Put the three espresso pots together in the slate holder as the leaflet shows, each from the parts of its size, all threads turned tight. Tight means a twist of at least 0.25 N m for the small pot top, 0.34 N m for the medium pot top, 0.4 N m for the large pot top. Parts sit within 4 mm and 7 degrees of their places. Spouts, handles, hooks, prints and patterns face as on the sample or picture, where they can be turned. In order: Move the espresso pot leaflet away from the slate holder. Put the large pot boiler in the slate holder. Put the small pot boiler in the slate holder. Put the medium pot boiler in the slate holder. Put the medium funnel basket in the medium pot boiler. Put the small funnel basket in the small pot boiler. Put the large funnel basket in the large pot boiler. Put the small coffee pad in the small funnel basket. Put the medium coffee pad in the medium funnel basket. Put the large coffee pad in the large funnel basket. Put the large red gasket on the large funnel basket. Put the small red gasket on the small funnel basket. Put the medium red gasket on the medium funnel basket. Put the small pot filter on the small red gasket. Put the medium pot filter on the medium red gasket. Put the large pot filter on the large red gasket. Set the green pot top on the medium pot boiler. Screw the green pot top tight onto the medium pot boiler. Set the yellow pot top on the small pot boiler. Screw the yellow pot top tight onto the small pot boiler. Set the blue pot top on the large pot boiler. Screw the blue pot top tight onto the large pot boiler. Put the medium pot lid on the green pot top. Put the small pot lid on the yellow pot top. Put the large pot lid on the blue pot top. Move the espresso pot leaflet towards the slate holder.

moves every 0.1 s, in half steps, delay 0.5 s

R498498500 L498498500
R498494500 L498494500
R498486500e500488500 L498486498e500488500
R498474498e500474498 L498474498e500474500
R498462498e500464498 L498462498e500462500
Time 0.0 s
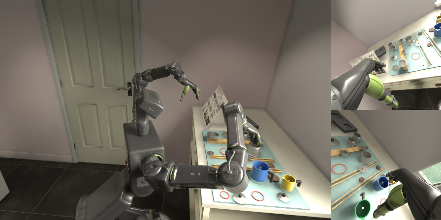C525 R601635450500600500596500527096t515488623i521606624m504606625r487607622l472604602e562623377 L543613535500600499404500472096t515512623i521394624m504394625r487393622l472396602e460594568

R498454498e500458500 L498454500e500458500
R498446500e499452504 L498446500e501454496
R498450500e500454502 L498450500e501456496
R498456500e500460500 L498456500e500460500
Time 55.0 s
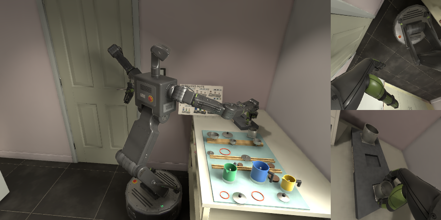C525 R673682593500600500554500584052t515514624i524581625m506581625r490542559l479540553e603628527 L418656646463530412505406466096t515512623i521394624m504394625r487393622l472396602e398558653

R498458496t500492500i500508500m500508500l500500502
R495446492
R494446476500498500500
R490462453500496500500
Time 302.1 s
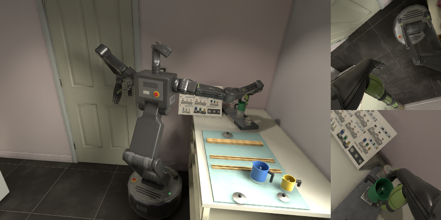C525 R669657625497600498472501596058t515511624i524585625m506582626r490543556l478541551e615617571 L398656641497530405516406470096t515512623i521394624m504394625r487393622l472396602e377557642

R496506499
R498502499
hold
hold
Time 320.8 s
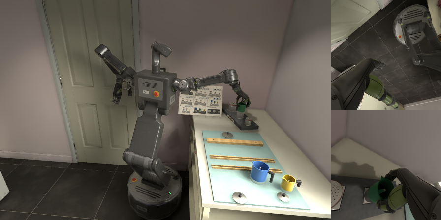C525 R667659626500600500591500458060t516510624i525584625m506585625r490543556l478542551e612583572 L398656642497530405516406470096t515512623i521394624m504394625r487393622l472396602e377557642

Rt500491500m500508500r500498506l500499503
Ri499505500m500504500r500498506l501498506
Rt499499500r500500503
Ri500499500r500500502l500500503
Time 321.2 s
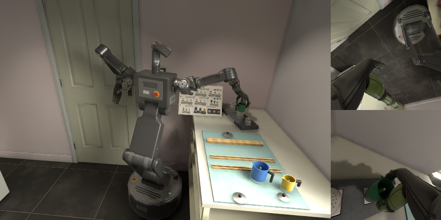C525 R667660626500600500588500453066t516507624i525588625m507588625r490543556l478542551e612583574 L398656642497530405516406470096t515512623i521394624m504394625r487393622l472396602e377557642

Rr500500502l500500502
hold
R500494500r500500502
R500484500r500500502l500500501
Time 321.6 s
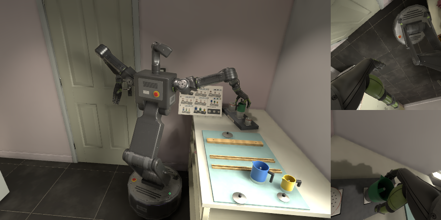C525 R667660626500600500588500453083t515498624i524596625m507596625r490540562l479540557e612583574 L398656642497530405516406470096t515512623i521394624m504394625r487393622l472396602e377557642

R498472499
R498466499
R498466499500498500500
R498476499500482500500l501499500
R498490499500464500500
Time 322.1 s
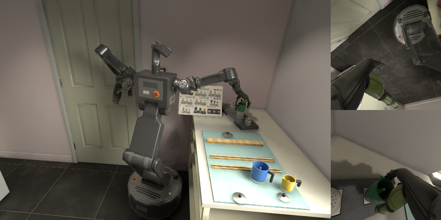C525 R667659626500600500588500453082t515498625i524595625m507596625r490540565l478540559e612582574 L398656642497530405516406470096t515512623i521394624m504394625r487393622l472396602e377557642

R501496498501450498500
R501496498501440498500
R498498499500436500500e490536439
R498500501500432500500e484502454
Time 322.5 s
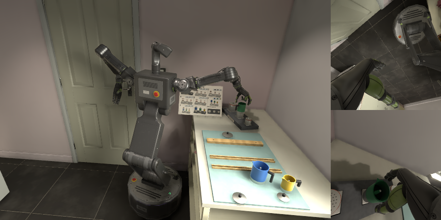C525 R667652626500600500591500458082t515498625i524595625m507596625r490540566l478539559e611581570 L398656642497530405516406470096t515512623i521394624m504394625r487393622l472396602e377557642

R498498501501430498500
R499496502502430499500
R500496500500432500500
R502496499501432498500
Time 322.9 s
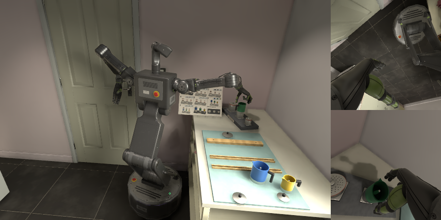C525 R667652625500600500600500500082t515498625i524595625m507596625r490540566l479539559e610589557 L398656641497530405516406470096t515512623i521394624m504394625r487393622l472396602e377557642

R502498499501432498500
R502498501501432498500
R502498501498432499500e511560499
R502498501498424499500
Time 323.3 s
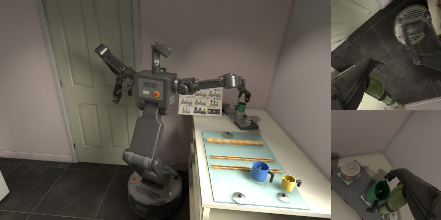C525 R667652625500600500586500551082t515498625i524595625m507596625r490540566l479539559e606587550 L398656642497530405516406470096t515512623i521394624m504394625r487393622l472396602e377557642

R499498502501416498500
R501498502501412498500
R502498501499412498500
R499502502499424498500
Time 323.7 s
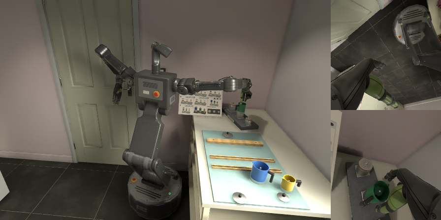C525 R668652625500600500550500586082t515498625i524595625m507596625r490540566l479539559e608596548 L398656641497530405516406470096t515512623i521394624m504394625r487393622l472396602e377557642

R499500502498440499500
R498498501496464499500
hold
R497498495498498499500
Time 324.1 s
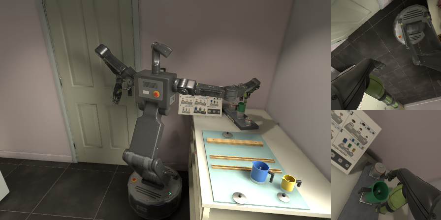C525 R668652625500600501488499599082t515498625i524595625m507596625r490540566l479539559e613614562 L398656641497530405516406470096t515512623i521394624m504394625r487393622l472396602e377557642

hold
hold
R498506499
R498516499
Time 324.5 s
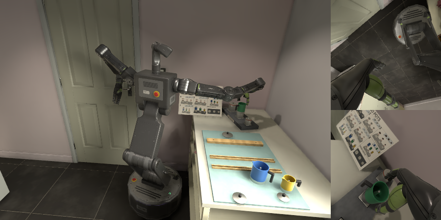C525 R668652626500600500459500591082t515498625i524595625m507596625r490540566l479539559e615617576 L398656642497530405516406470096t515512623i521394624m504394625r487393622l472396602e377557642

R499524498
R499528498t500505500i500493500m500494500
R498524499t500511500i500488500m500488500
R498514501t500511500i500494500m500489500e498498493
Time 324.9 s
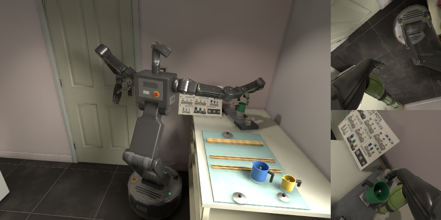C525 R668653625499600500459499591082t515498625i524595625m507596625r490540566l479539559e615618576 L398656642497530405516406470096t515512623i521394624m504394625r487393622l472396602e377557642

R498504501t500503500i500499500m500495500e498496493
R499500498t500503500i500501500m500502500
Rt500506500i499495500m500496500
Rt501524497i499486499m499487498r500500498l500501498
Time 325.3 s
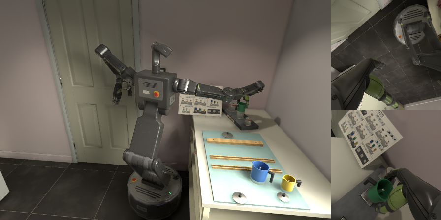C525 R668659625499600500459500591071t515503625i524589625m507589625r490540566l479539559e615620575 L398656642497530405516406470096t515512623i521394624m504394625r487393622l472396602e377557642

Rt503537492i498478498m499479496r500500497l500500497
R498498499500504500500i499480498
R499498498500520500500t503531493i499481498m500482496r500500497l501500497
R499498498499540498500t502524496i499486499m500486497r500500497
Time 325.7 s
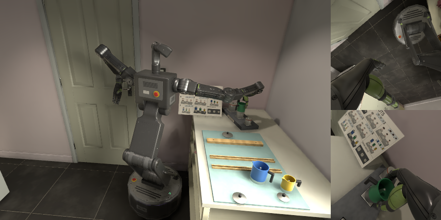C525 R668660625500600500459500591061t515511625i524586625m507586625r490540566l479539559e615619574 L398656642497530405516406470096t515512623i521394624m504394625r487393622l472396602e377557642

R499496496498564499500t501517498i499489500m500489499l501501498
R497498497500584500500t501512499i499492500m500492499r500500497l500500498
R496498499502586501500t501508499i499493500m500493499l500500498e475396420
R494500498501582502500t500506500i499494500m500494500r500501497
R497500497501576502500t500505500i499495500m500495500r499501499l500501499
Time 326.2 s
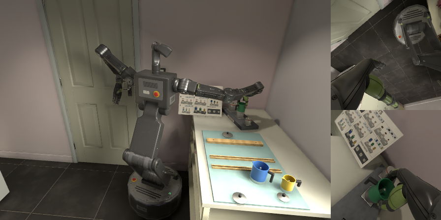C525 R668660625500600500469500595058t515512624i524585625m506585625r490540562l479539556e614618566 L398656642497530405516406470096t515512623i521394624m504394625r487393622l472396602e377557642

R496500499500568500500t501507500r499502499
R496500501498564499500t501512499i499493500m500493499l500501500
R494500500499562502500t502517498i499491499m500491498l500501499e497476503
R494500498499562502500t502517498i499490499m500490498r500501499e502508501
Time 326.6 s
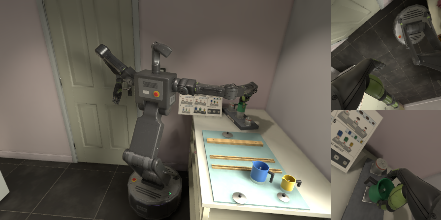C525 R668660625500600500527500596060t515510624i524585625m506585625r491540559l479540553e609600550 L398656641497530405516406470096t515512623i521394624m504394625r487393622l472396602e377557642

R496500499498566501500t502515499i499491500l500501499e508534502
R498500499498574501500t501512499m500492499r500501499
R498500499500586500500t501510499i499492500m500493499r500501499
R498500499500594500500t500510499i499493500
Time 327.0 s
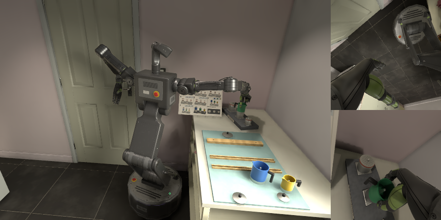C525 R667660625500600500571500571060t515510624i524585625m507585626r490542558l479541552e607591549 L398656642497530405516406470096t515512623i521394624m504394625r487393622l472396602e377557642

R498498499498594501500e520630568
R498498499498582501500t500512499
R495498503498562499500t500511500i499494500m500494500
R496498501498536499500t500505500i500497500m500497500
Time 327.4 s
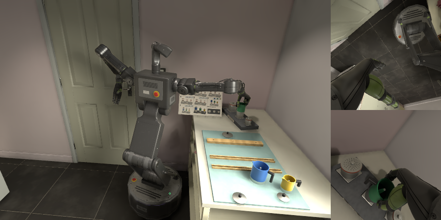C525 R667660625500600500597500526059t515511624i524585625m507585625r490543557l478542551e610601552 L398656642497530405516406470096t515512623i521394624m504394625r487393622l472396602e377557642

R496498499499514502500t500499500i500501500m500501500
Rt500497500i500503500m500503500
R499498498500500500500t500495500i500504500m500504500
Rt500489500i500511500m500510500r500499502l500499501
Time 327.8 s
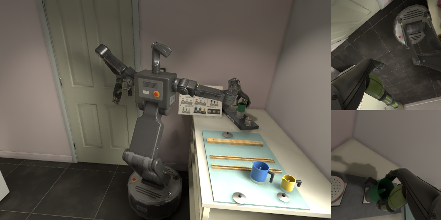C525 R667660625500600501593500463060t515510624i524585625m507584625r490543556l478542551e613623566 L398656642497530405516406470096t515512623i521394624m504394625r487393622l472396602e377557642

Rt500491500i499508500m500508500r500498506l500500503
Rr500499504l500499504
Rr500497504l501497504
Rr500498504l501498505
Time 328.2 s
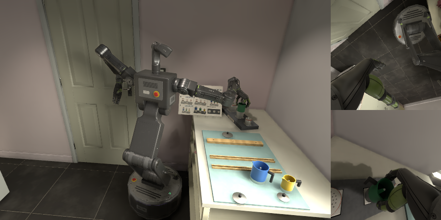C525 R667660625500600500588500453064t515508625i524587625m507587625r490543556l478542551e613624568 L398656642497530405516406470096t515512623i521394624m504394625r487393622l472396602e377557642

hold
hold
R498494501r500501501l500500501
R498486501r500501501l500500501
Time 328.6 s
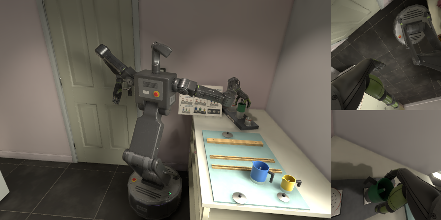C525 R667660625500600500588500453082t515498625i523596626m507595625r490541561l478541555e613624568 L398656642497530405516406470096t515512623i521394624m504394625r487393622l472396602e377557642

R498476499
R498468499r500500501
R500464500
R500474500500486500500
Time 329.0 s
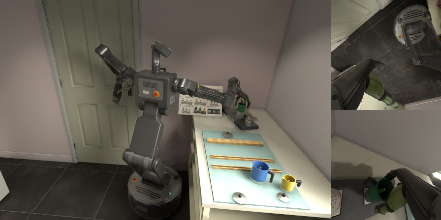C525 R667660625500600500588500453083t515498625i523596626m507595625r490539565l479539559e613624568 L398656642497530405516406470096t515512623i521394624m504394625r487393622l472396602e377557642

R498488499500466500500
R499496498500442500500
R499496498500420500500
R496496499500410500500
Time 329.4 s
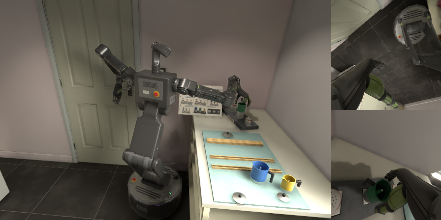C525 R667655625500600500588500453083t515498625i523596626m507595625r490540566l478539560e614623569 L398656642497530405516406470096t515512623i521394624m504394625r487393622l472396602e377557642

R496496501502408501500e471380442
R498496501502414501500
R502496501502422499500
R504498501502428499500
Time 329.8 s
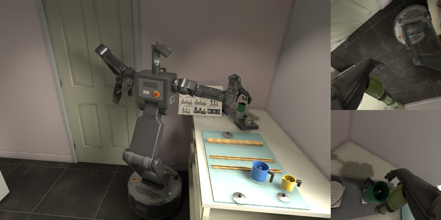C525 R667653625500600500599500484083t515498625i523596626m507595625r490540566l479539560e612611557 L398656642497530405516406470096t515512623i521394624m504394625r487393622l472396602e377557642

R504498499502430499500
R502498499502430499500
R502498501500428500500
R499498502500422500500
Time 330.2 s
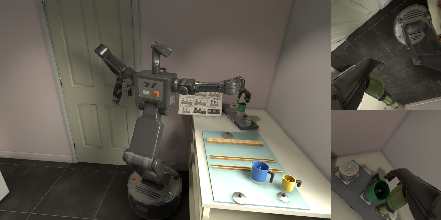C525 R667652625500600499587501549083t515498625i523596626m507595625r490540566l479539560e607593548 L398656641497530405516406470096t515512623i521394624m504394625r487393622l472396602e377557642

R499498502501416498500
R504498501499410498500
R502500501499414498500
R499502504500430500500
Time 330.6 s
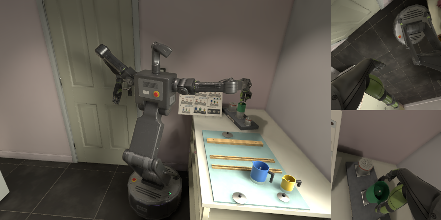C525 R668652625500600500550500586083t515498625i523596626m507595625r490540566l479539560e608598548 L398656641497530405516406470096t515512623i521394624m504394625r487393622l472396602e377557642

R497498503498452499500
R496496501496476499500
hold
hold
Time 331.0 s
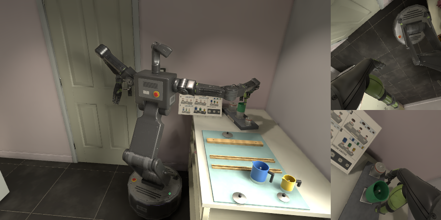C525 R668652625500600500488500599083t515498625i523596626m507595625r490540566l479539560e614615564 L398656641497530405516406470096t515512623i521394624m504394625r487393622l472396602e377557642

R498498499501500498500
hold
R500498500500500500500
hold
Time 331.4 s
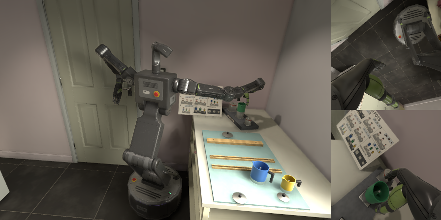C525 R668652625499600500459500591083t515498625i523596626m507595625r490540566l479539560e615617575 L398656642497530405516406470096t515512623i521394624m504394625r487393622l472396602e377557642

hold
R498506499
R496518499
R498526499
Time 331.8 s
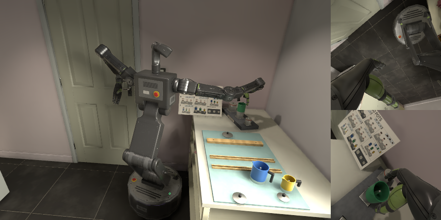C525 R668653625500600500459500591083t515498625i523596626m507595625r490540566l479539560e615617575 L398656642497530405516406470096t515512623i521394624m504394625r487393622l472396602e377557642

R498528499t500505500i500495500m499494500
R498522501t500511500i500489500m499488500
R498514499t500511500i500489500m500489500
R498506499t500504500i500499500m500498500
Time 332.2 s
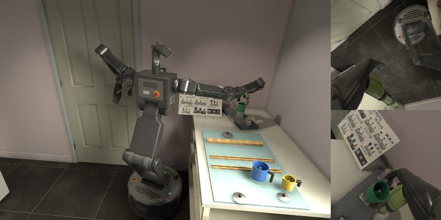C525 R668654625500600500459500591083t515498625i523596626m507595625r490540566l479539560e615618574 L398656642497530405516406470096t515512623i521394624m504394625r487393622l472396602e377557642

Rt501514500i500494500m500494499r500500498l500500498
Rt502529496i499486499m500487497r500500497l501500497
Rt503540491i499480499m500480496r500500497
Rt502534492i499482498m500483496r500500497l501501497
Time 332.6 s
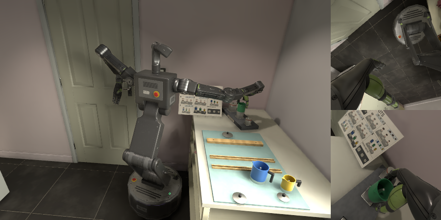C525 R668660625500600500459500591068t515505625i523588626m506587626r490540566l479539560e615619574 L398656642497530405516406470096t515512623i521394624m504394625r487393622l472396602e377557642

R498498499500502500500i499479498m500480496r500500497
R498498499500514500500t501525495i499483498m500484497r500500497l500500498
R499498498500530500500t501518497i499487499m500487498r500500497l500500498
R499498496500550500500t501513499i499491500m500491499l500500498e488468419
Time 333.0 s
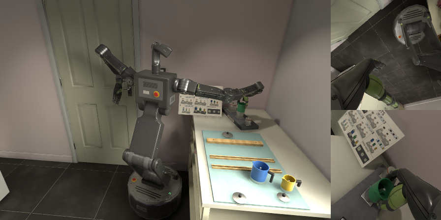C525 R668660625500600500459500591058t515512625i524586625m506585625r490540564l479539557e615619574 L398656642497530405516406470096t515512623i521394624m504394625r487393622l472396602e377557642

R499498496500564500500t502510499i499493500m500493499r500501497l500501498
R497498497500570500500t502507500i499495500m500494500l500501498
R494498498500570500500t501505500i499496500m500495500
R494498498501556502500r499502500
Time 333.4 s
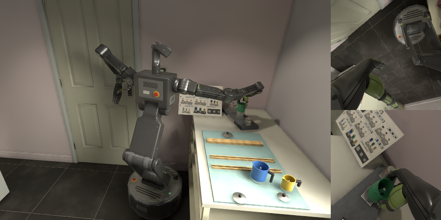C525 R668660625500600500466500594058t515512625i524585625m506584625r490540560l479540555e614619568 L398656642497530405516406470096t515512623i521394624m504394625r487393622l472396602e377557642

R496500499501542502500t502511499i499493500m499493499l500500501
R498500499500538500500t504522497i498489499m499487498
R498500499498538499500t506533493i498483498m499482496
R496500499500536500500m499481496l500500499
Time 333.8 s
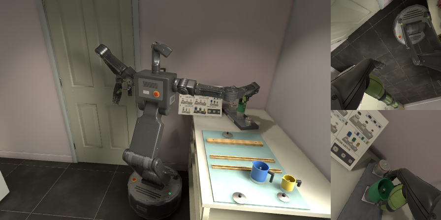C525 R668660625501600500513500599060t515510625i524585625m507585625r491541557l478541552e610604552 L398656642497530405516406470096t515512623i521394624m504394625r487393622l472396602e377557642

R496500499500534500500t507529494m499482496r500501499l500501499e495480496
R496498501499532502500t507525496i498485499m500484497
R493500502499530502500t508521497i498488499m500486497r500501499
R494500500500526500500t508517498i498490499m500489498r500500499l501500499
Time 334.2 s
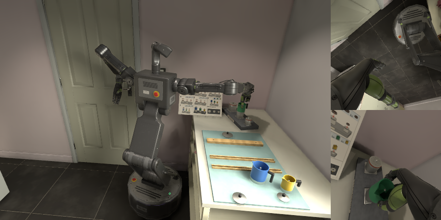C525 R668660625500600500544500590059t513511624i524585625m506585626r490542557l478541552e608595549 L398656642497530405516406470096t515512623i521394624m504394625r487393622l472396602e377557642

R494500500500522500500t509513499i498492500m499491499
R496500501499514502500t510511500i498493500m499491499
Rt510510500i498494500m499492499
Rt504515499i499492500m499489499
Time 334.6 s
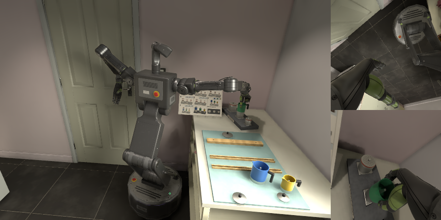C525 R667660625500600500564500577058t512512624i524585625m507585625r490543557l478542551e607591549 L398656642497530405516406470096t515512623i521394624m504394625r487393622l472396602e377557642

Rt502520497i499490499m499486497
R497500497498504499500t502526496i498486499m500483497
R499500498498510499500t502527495e498486506
R498500499500518500500
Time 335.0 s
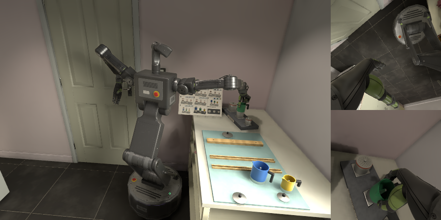C525 R667660626500600501572500569059t518511625i524584625m506586625r490543556l478542551e607590550 L398656642497530405516406470096t515512623i521394624m504394625r487393622l472396602e377557642

R498500499499522502500t503526496i499487499
R498500499499522502500t506524496i499488499
hold
R499500498498508499500t510521497i498491499m498486497
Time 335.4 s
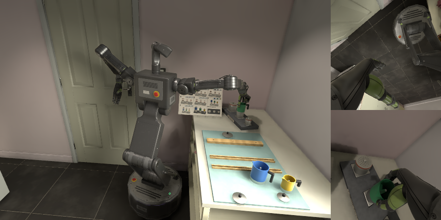C525 R667660626500600500574499568058t517512625i523584625m506585625r490543556l478542551e607588550 L398656642497530405516406470096t515512623i521394624m504394625r487393622l472396602e377557642

Rt510519498m498487498
Rt511518498i497493500
Rt510521497i497491499m499485497
R501500496499508502500t507524496i498490499m499483497
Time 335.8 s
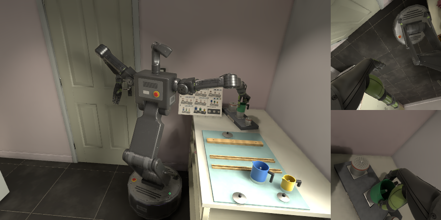C525 R667660626500600501582500558057t512512624i525583625m507586626r490543556l478542551e607587552 L398656642497530405516406470096t515512623i521394624m504394625r487393622l472396602e377557642

R501500498499512502500t501521497
R499500498500514500500t500520497i499492499m499484497
R501500498500514500500t501519497m499485497
hold
